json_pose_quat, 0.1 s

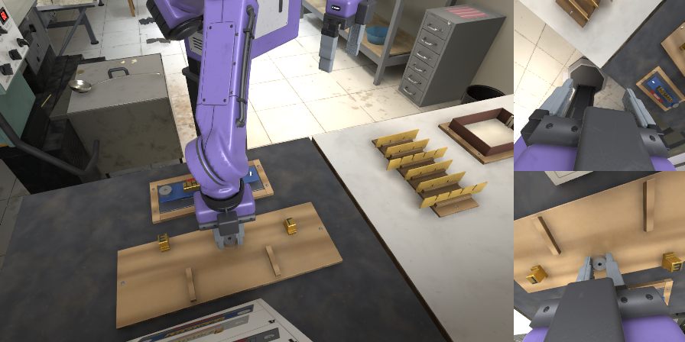R 462 -472 23, 0 0 -100, -57 -82 0, 25. L 416 -82 231, 0 0 -100, 0 -100 0, 94. Base. Camera 720 -665 526, -48 51 -71, 73 68 -1
{"right": {"position": [0.462, -0.472, 0.023], "rotation": [0.002, -0.955, 0.298, -0.001], "gripper": 0.025}, "left": {"position": [0.416, -0.082, 0.231], "rotation": [0.000, 1.000, 0.001, 0.000], "gripper": 0.094}, "base": [0.000, 0.000, 0.000]}

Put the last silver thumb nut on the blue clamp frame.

{"right": {"position": [0.462, -0.473, 0.033], "gripper": 0.019}}
